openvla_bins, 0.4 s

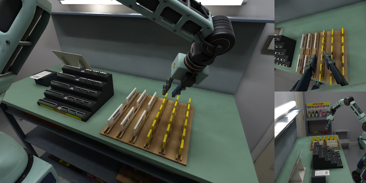R 135 0 566, -17 46 87, 97 23 7, 30. Base. Camera 505, 1 -85 -53

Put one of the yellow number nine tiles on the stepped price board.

123 134 171 88 164 132 55 128 128 128
